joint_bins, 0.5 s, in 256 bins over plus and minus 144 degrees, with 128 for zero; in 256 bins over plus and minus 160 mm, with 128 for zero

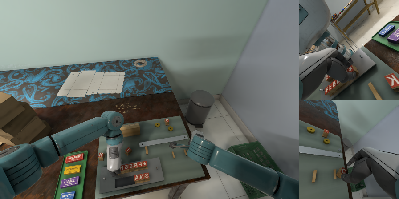R joints 13 39 -46 117 -6 -92 89, 379 -255 811, 1 0 -100, 78 -62 1, 20, tips 15 23 124, 15 71 126, 6 43 74. L joints 57 12 -82 66 86 -98 -126, 351 86 798, -1 1 -100, 100 0 -1, 8, tips 16 -31 124, 16 -63 125, 6 -45 63. Torso joints 363. Base. Camera 129 -14 1421, 69 -12 -72, -18 -98 0

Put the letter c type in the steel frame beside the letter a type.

128 128 128 128 128 128 128 52 128 128 128 128 128 128 128 128 128 127 129 128 132 127 130 130 0 128 128 128 128 128 128 128 128 128 128 128 128 128
